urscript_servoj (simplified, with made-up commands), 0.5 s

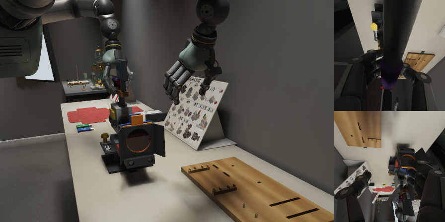R joints 126 77 -127 107 -71 31 -57, 456 -355 278, 0 47 -88, -100 0 0, 80, tips 0 -50 145, 23 48 147, 0 48 147, -23 48 146. L joints 103 31 -101 125 -61 9 -4, 396 6 257, -6 -32 -94, 98 -18 -1, 19, tips 0 19 144, 23 -17 147, 0 -17 147, -23 -18 146. Torso joints 880. Base. Camera -4 -1038 406, 48 85 -21, 86 -50 -5
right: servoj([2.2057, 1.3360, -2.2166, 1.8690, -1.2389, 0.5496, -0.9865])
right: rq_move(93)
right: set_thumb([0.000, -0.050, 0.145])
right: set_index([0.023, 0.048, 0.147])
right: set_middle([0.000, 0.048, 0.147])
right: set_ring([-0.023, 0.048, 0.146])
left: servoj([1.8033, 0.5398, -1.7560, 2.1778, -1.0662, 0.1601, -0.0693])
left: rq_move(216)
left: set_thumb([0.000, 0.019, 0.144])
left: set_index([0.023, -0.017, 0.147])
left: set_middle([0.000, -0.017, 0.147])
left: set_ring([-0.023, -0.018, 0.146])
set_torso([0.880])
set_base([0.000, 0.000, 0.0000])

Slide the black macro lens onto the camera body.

right: servoj([2.2061, 1.3378, -2.2165, 1.8714, -1.2389, 0.5482, -0.9858])
right: rq_move(94)
right: set_ring([-0.023, 0.047, 0.147])
left: servoj([1.7904, 0.5314, -1.7547, 2.1622, -1.0579, 0.1639, -0.0677])
left: rq_move(247)
left: set_thumb([0.000, -0.020, 0.120])
left: set_index([0.023, 0.007, 0.136])
left: set_middle([0.000, 0.007, 0.136])
left: set_ring([-0.023, 0.006, 0.135])
set_base([0.000, 0.000, 0.0001])
